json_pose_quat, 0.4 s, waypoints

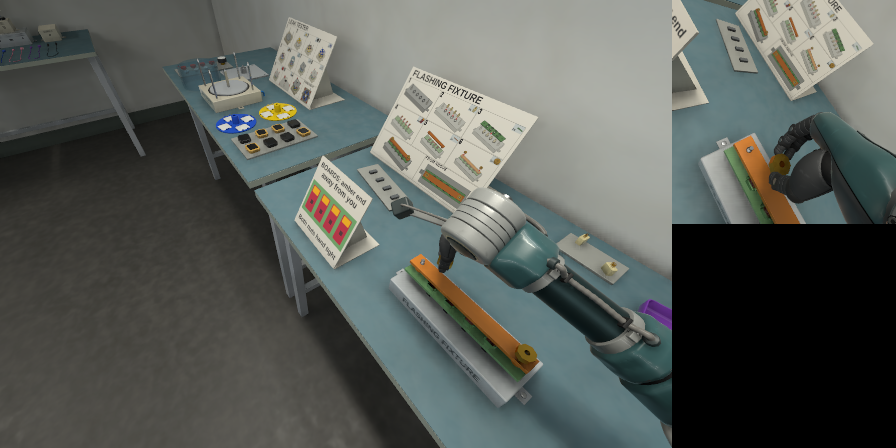R 535 3 140, 0 0 -100, 100 0 0, 21, tips 15 29 125, 24 65 125, 7 67 125, -9 41 58, -21 40 53. Base. Camera 127 34 595, 63 31 -71, 44 -90 0
{"arm": {"position": [0.535, 0.003, 0.140], "rotation": [0.001, -0.707, -0.707, 0.000], "gripper": 0.021, "thumb": [0.015, 0.029, 0.125], "index": [0.024, 0.065, 0.125], "middle": [0.007, 0.067, 0.125], "ring": [-0.009, 0.041, 0.058], "little": [-0.021, 0.040, 0.053]}, "base": [0.000, 0.000, 0.000]}

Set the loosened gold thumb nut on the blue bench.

{"arm": {"position": [0.502, -0.090, 0.144], "rotation": [-0.001, -0.768, -0.641, 0.002], "gripper": 0.007, "thumb": [0.016, 0.043, 0.121], "index": [0.023, 0.057, 0.124], "middle": [0.006, 0.058, 0.123], "ring": [-0.011, 0.042, 0.057], "little": [-0.021, 0.041, 0.052]}}
